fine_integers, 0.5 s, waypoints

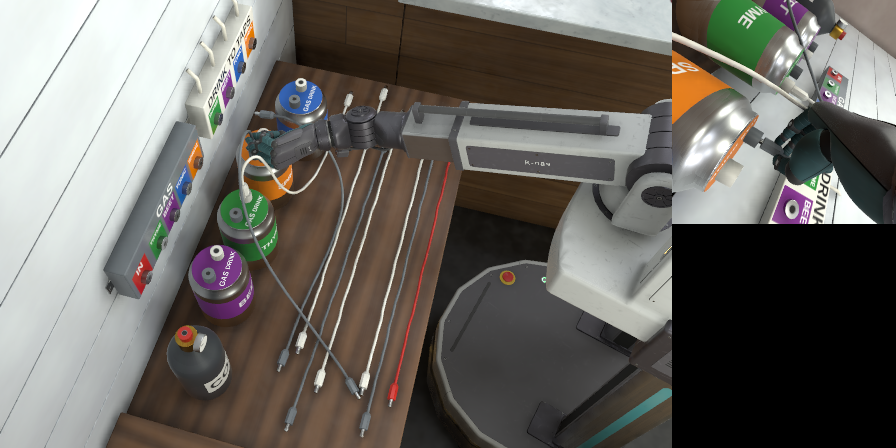R 761 224 988, 99 4 -16, -4 100 -1, 6, tips 14 36 121, 23 60 122, 5 54 123, -8 30 72, -17 31 63. Base. Camera 168 864 2155, 26 -42 -87, -85 -53 0
76133,22406,98785,-412,17312,216,641,1355,3588,12124,2327,6045,12203,536,5413,12277,-810,2988,7182,-1659,3090,6254,0,0,0

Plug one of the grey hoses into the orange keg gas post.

76107,22465,98780,-399,17314,223,0,2279,8022,9113,1981,3727,11305,387,2787,10678,-793,2893,6452,-1621,3077,5698,17,-2,1
